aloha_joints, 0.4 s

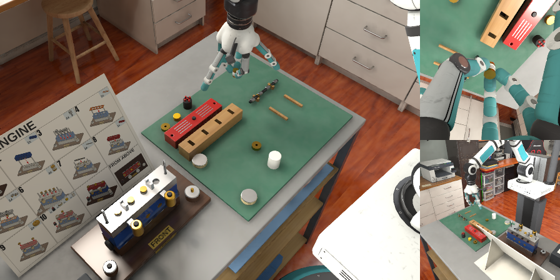R joints 1 28 96 -1 56 18, 622 -8 216, 1 -1 -100, 95 -31 1, 12, tips 0 -14 147, 102 -33 138, 8 11 147, -8 11 147, -102 -34 138. Torso joints 757. Base. Camera 43 588 951, 47 -41 -78, -65 -76 1
[0.011, 0.484, 1.668, -0.011, 0.979, 0.309, 0.08, 0.000, -0.014, 0.147, 0.102, -0.033, 0.138, 0.008, 0.011, 0.147, -0.008, 0.011, 0.147, -0.102, -0.034, 0.138, 0.757, 0.000, 0.000, 0.000]

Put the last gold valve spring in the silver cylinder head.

[-0.191, 0.407, 1.729, 0.000, 1.002, 0.404, 0.00, 0.000, -0.010, 0.145, 0.102, -0.033, 0.137, 0.006, 0.008, 0.145, -0.006, 0.008, 0.145, -0.102, -0.034, 0.138, 0.757, 0.000, 0.000, 0.000]
